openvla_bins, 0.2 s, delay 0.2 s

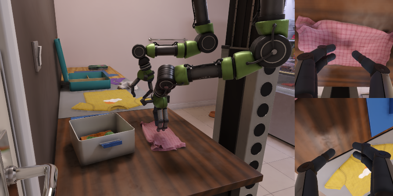R -43 -14 1163, -30 92 25, -95 -27 -16, 38, tips 0 -28 145, 12 27 146, -12 27 146. L 50 118 928, -1 96 28, -28 -28 92, 36, tips 0 27 145, 12 -26 146, -12 -26 146. Base. Camera 425, 1 -96 -28

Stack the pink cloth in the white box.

128 128 128 128 128 128 78 128 128 128 128 128 128 128 128 128 128 133 129 128 128 128 72 128 128 128 128 128 128 128 128 128 128 128 128
